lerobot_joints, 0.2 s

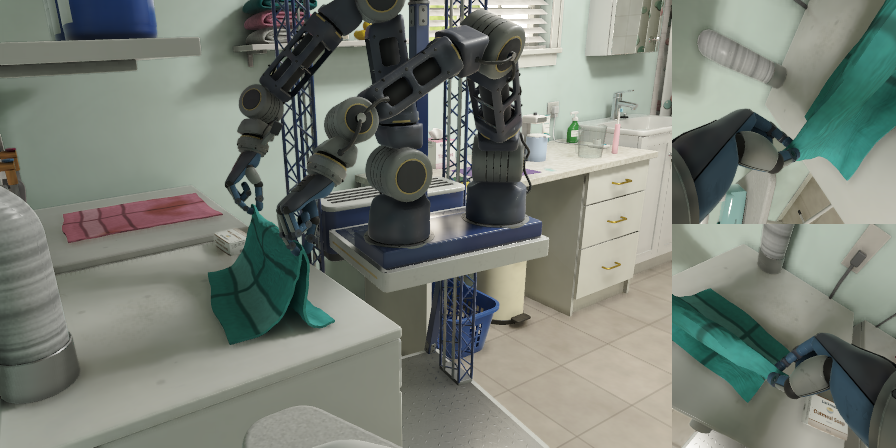R joints 90 0 -18 135 42 35 -43, 192 -463 136, 33 26 -91, 3 -96 -27, 0, tips 14 32 103, 14 48 103, 5 38 53, -8 36 47. L joints -40 40 39 86 -43 27 4, 459 -450 135, 21 0 -98, -4 100 -1, 0, tips 13 -33 103, 14 -49 104, 5 -37 53, -8 -36 47. Torso joints 482. Camera 1203 -679 427, -89 34 -31, 38 93 -5
{"right_j1.pos": 89.5, "right_j2.pos": 0.0, "right_j3.pos": -18.0, "right_j4.pos": 135.4, "right_j5.pos": 41.6, "right_j6.pos": 35.3, "right_j7.pos": -42.9, "right_grip.pos": 0, "right_thumb_x.pos": 13.6, "right_thumb_y.pos": 31.8, "right_thumb_z.pos": 102.9, "right_index_x.pos": 13.7, "right_index_y.pos": 47.7, "right_index_z.pos": 103.5, "right_middle_x.pos": 5.3, "right_middle_y.pos": 37.8, "right_middle_z.pos": 52.8, "right_ring_x.pos": -8.5, "right_ring_y.pos": 36.1, "right_ring_z.pos": 46.8, "left_j1.pos": -39.6, "left_j2.pos": 39.7, "left_j3.pos": 39.3, "left_j4.pos": 85.6, "left_j5.pos": -43.2, "left_j6.pos": 26.8, "left_j7.pos": 4.5, "left_grip.pos": 0, "left_thumb_x.pos": 13.3, "left_thumb_y.pos": -32.9, "left_thumb_z.pos": 103.1, "left_index_x.pos": 13.8, "left_index_y.pos": -48.7, "left_index_z.pos": 104.3, "left_middle_x.pos": 5.5, "left_middle_y.pos": -37.5, "left_middle_z.pos": 52.5, "left_ring_x.pos": -8.3, "left_ring_y.pos": -36.0, "left_ring_z.pos": 46.7, "t1.pos": 481.9}

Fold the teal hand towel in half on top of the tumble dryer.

{"right_j1.pos": 90.0, "right_j2.pos": -8.9, "right_j3.pos": -17.9, "right_j4.pos": 136.3, "right_j5.pos": 26.4, "right_j6.pos": 44.1, "right_j7.pos": -27.8, "right_grip.pos": 0, "right_thumb_x.pos": 13.7, "right_thumb_y.pos": 36.9, "right_thumb_z.pos": 101.8, "right_index_x.pos": 14.6, "right_index_y.pos": 44.6, "right_index_z.pos": 102.3, "right_middle_x.pos": 5.2, "right_middle_y.pos": 37.1, "right_middle_z.pos": 53.5, "right_ring_x.pos": -8.4, "right_ring_y.pos": 36.0, "right_ring_z.pos": 46.9, "left_j1.pos": -30.4, "left_j2.pos": 32.3, "left_j3.pos": 45.6, "left_j4.pos": 94.2, "left_j5.pos": -39.2, "left_j6.pos": 26.7, "left_j7.pos": 1.3, "left_grip.pos": 0, "left_thumb_x.pos": 14.1, "left_thumb_y.pos": -37.5, "left_thumb_z.pos": 101.8, "left_index_x.pos": 14.8, "left_index_y.pos": -41.7, "left_index_z.pos": 102.3, "left_middle_x.pos": 5.5, "left_middle_y.pos": -37.5, "left_middle_z.pos": 52.5, "left_ring_x.pos": -8.3, "left_ring_y.pos": -35.6, "left_ring_z.pos": 47.0, "t1.pos": 482.1}
